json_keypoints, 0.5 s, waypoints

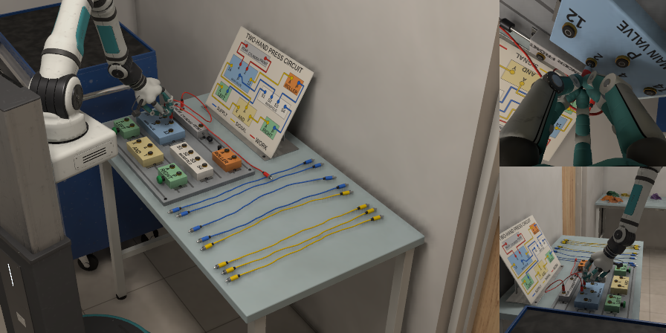R 589 226 101, 57 -18 -81, 48 86 15, 8, tips 0 -12 147, 10 -3 147, 8 10 148, -6 9 147, -10 -3 147. Base. Camera -770 -1561 1346, 58 59 -55, 71 -70 0
{"arm": {"points": [521.3, 246.9, 197.5, 582.5, 213.8, 98.7, 596.0, 237.9, 102.9], "thumb": [0.0, -12.4, 147.5], "index": [10.5, -3.3, 147.2], "middle": [7.7, 10.1, 147.8], "ring": [-6.2, 8.8, 146.8], "little": [-10.1, -3.5, 146.7]}, "base": [0.0, 0.0, 0.000]}

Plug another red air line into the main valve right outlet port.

{"arm": {"points": [543.5, 238.4, 210.5, 583.5, 215.2, 99.3, 593.8, 232.3, 101.2], "thumb": [0.0, -10.1, 146.4], "index": [9.8, -3.3, 147.4], "middle": [6.2, 8.7, 146.2], "ring": [-6.1, -4.3, 139.9], "little": [-2.9, 6.4, 140.8]}, "base": [0.0, 0.1, 0.000]}
